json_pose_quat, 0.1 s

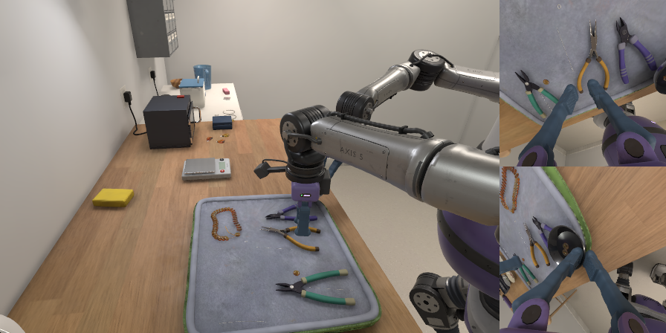R 444 277 62, 12 45 -88, -23 -85 -47, 3. L 389 466 79, -2 -6 -100, 53 -85 4, 18. Camera 184 890 465, 55 -68 -48, -78 -63 -1
{"right": {"position": [0.444, 0.277, 0.062], "rotation": [0.240, -0.962, 0.127, -0.029], "gripper": 0.003}, "left": {"position": [0.389, 0.466, 0.079], "rotation": [0.028, 0.961, 0.275, -0.017], "gripper": 0.018}}

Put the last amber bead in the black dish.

{"right": {"gripper": 0.000}, "left": {"position": [0.377, 0.497, 0.072], "rotation": [0.014, 0.973, 0.228, -0.007]}}
